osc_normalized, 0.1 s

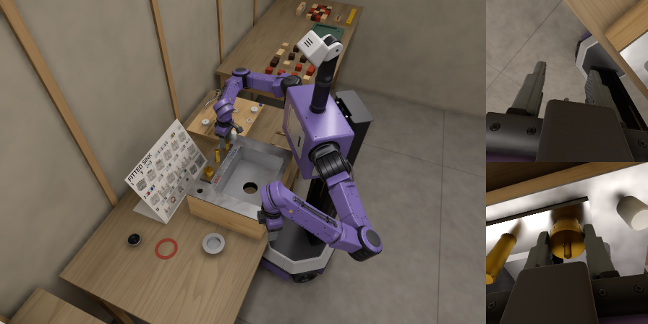R 410 -150 227, 0 0 -100, -62 -78 0, 41. L 340 399 327, 0 0 -100, 0 -100 0, 51. Base. Camera 540 917 1323, -13 -64 -76, -98 20 0

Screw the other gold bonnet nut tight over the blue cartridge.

[-0.001, 0.000, -0.003, 0.000, 0.001, -0.112, 0.34, 0.000, 0.000, 0.000, 0.000, 0.000, 0.000, -0.08, 0.000, 0.000, 0.000]
